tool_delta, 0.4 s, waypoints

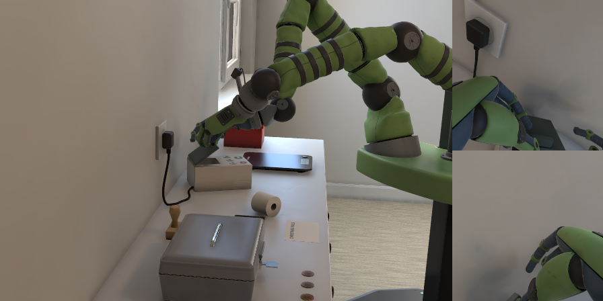R -50 431 1786, -61 51 -60, -75 -12 66, 43, tips 15 -1 145, 15 82 144, 6 34 81. L -21 401 1708, -12 63 77, 82 -37 43, 21, tips 16 -15 147, 15 -68 144, 6 -33 79. Camera 539, 1 25 97, 100 -3 0

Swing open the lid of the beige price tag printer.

R530500504484505508498t499501500i500500500m501499500 L490502430514503526501t499501500i500500500m501500502
